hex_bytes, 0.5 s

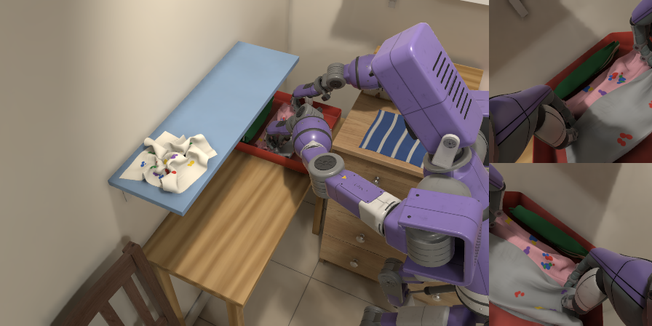R 166 1137 1310, -5 100 2, -89 -6 46, 9, tips 15 34 124, 21 58 125, 4 59 125, -13 59 121. L 73 1139 1138, -5 100 3, 84 6 -53, 2, tips 16 -41 123, 21 -58 125, 4 -57 125, -12 -58 122. Base. Camera 1168, -3 73 68, 100 4 0

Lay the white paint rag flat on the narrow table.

8058487F1800800800C497FF7FD8047FF82F8038008228038008338007FB7BB7F1800800800C708018308047FA7D17FA8007D07FF8007D07FF800800800
